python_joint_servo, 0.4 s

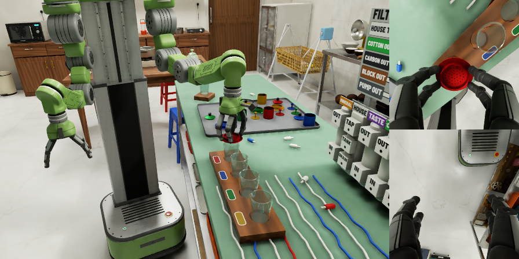R joints 18 -36 58 94 67 -157 -41, 357 -287 58, 0 0 -100, 0 100 0, 126, tips 18 -74 147, 18 74 147, -18 74 147, -18 -74 147. L joints 8 16 55 38 125 142 -126, 594 270 125, 0 -1 -100, 47 -88 1, 54, tips 19 34 146, 18 -35 146, -18 -35 146, -18 36 146. Torso joints 701. Base. Camera 1391 -197 579, -84 34 -42, 39 92 -4
right.servo_j([0.314, -0.621, 1.013, 1.632, 1.177, -2.732, -0.708])
right.gripper.move(0.126)
right.move_thumb(0.018, -0.074, 0.147)
right.move_index(0.018, 0.074, 0.147)
right.move_middle(-0.018, 0.074, 0.147)
right.move_ring(-0.018, -0.074, 0.147)
left.servo_j([0.144, 0.288, 0.964, 0.670, 2.175, 2.486, -2.192])
left.gripper.move(0.054)
left.move_thumb(0.019, 0.034, 0.146)
left.move_index(0.018, -0.035, 0.146)
left.move_middle(-0.018, -0.035, 0.146)
left.move_ring(-0.018, 0.036, 0.146)
torso.move(0.701)
base.move(0.000, 0.000, 0.000)

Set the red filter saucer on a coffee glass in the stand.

right.servo_j([0.314, -0.621, 1.012, 1.633, 1.176, -2.730, -0.709])
left.servo_j([0.140, 0.287, 0.954, 0.676, 2.175, 2.474, -2.182])
left.gripper.move(0.039)
left.move_thumb(0.019, 0.022, 0.143)
left.move_index(0.018, -0.016, 0.142)
left.move_middle(-0.018, -0.016, 0.142)
left.move_ring(-0.018, 0.015, 0.142)
